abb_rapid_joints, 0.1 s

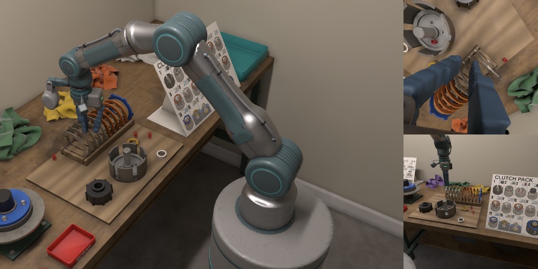R joints -19 39 84 0 58 67, 621 206 164, -1 0 -100, 74 68 -1, 19. Torso joints 167. Base. Camera -407 745 1108, 52 -55 -65, -69 -72 5
MoveAbsJ [-19.3,39.0,83.5,-0.1,57.7,66.8], vmax, fine, tool0;
g_MoveTo 19.1;
Set_torso [166.7];
Set_base [0.0,0.0,0.0];

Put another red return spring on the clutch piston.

MoveAbsJ [-21.8,46.8,69.2,0.1,63.9,67.8], vmax, fine, tool0;
